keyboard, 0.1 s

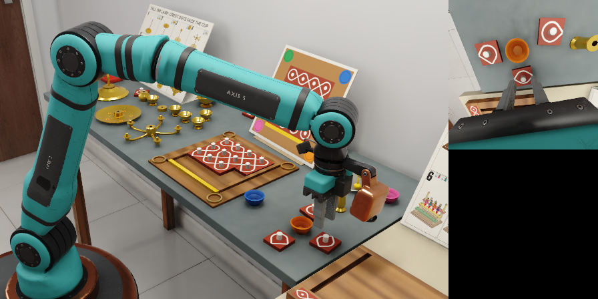R 212 637 900, 0 100 0, 71 0 71, 32. Camera 703, 0 46 89, 100 0 0

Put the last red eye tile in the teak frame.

> f3 s1
